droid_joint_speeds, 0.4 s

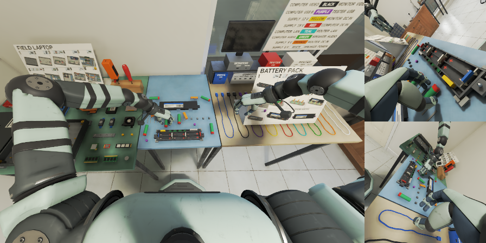R joints 149 60 26 109 34 -37 -104, 446 -270 164, -1 1 -100, 35 94 0, 24, tips 12 21 105, 20 58 105, 5 57 105, -8 34 55. L joints 111 29 38 98 9 -25 -101, 475 90 22, 0 0 -100, -3 100 0, 27, tips 13 -19 104, 20 -59 105, 6 -59 105, -9 -34 56. Torso joints 690. Base. Head 0 58. Camera 123 -1 609, 53 0 -85, 0 -100 0

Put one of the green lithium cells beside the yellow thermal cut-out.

[0.00, 0.00, 0.00, 0.00, 0.00, 0.00, 0.00, 0.70, 0.000, 0.000, 0.000, 0.000, 0.000, 0.000, 0.000, 0.000, 0.000, 0.000, 0.000, 0.000, -0.03, -0.01, -0.01, -0.02, -0.02, 0.01, -0.01, 0.66, 0.000, 0.000, 0.000, 0.000, 0.000, 0.000, 0.000, 0.000, 0.000, 0.000, 0.000, 0.000, 0.000, 0.000, 0.000, 0.000, 0.00, 0.00]
